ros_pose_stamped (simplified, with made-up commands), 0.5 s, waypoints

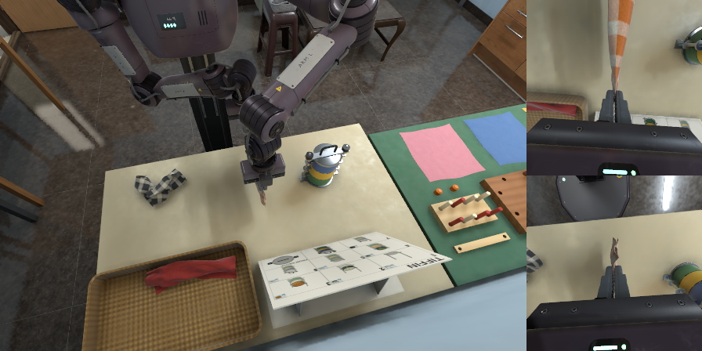R 270 119 192, 0 0 -100, 0 100 0, 2. L 501 120 191, 1 0 -100, 0 100 0, 2. Base. Camera 838 35 844, -49 13 -86, 24 97 1
right_pose: {position: {x: 0.2704, y: 0.1188, z: 0.1924}, orientation: {x: 0.001, y: 1.000, z: 0.002, w: 0.001}}
right_gripper: {position: 0.0022}
left_pose: {position: {x: 0.5010, y: 0.1199, z: 0.1914}, orientation: {x: -0.001, y: 1.000, z: 0.001, w: 0.003}}
left_gripper: {position: 0.0024}
base: {forward: 0.0000, left: 0.0000, turn_left: 0.000}

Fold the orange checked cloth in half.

right_pose: {position: {x: 0.2704, y: 0.1184, z: 0.1925}, orientation: {x: 0.000, y: 1.000, z: 0.002, w: 0.001}}
right_gripper: {position: 0.0008}
left_pose: {position: {x: 0.5011, y: 0.1195, z: 0.1915}, orientation: {x: -0.001, y: 1.000, z: 0.001, w: 0.003}}
left_gripper: {position: 0.0000}
base: {forward: -0.0002, left: 0.0000, turn_left: 0.000}
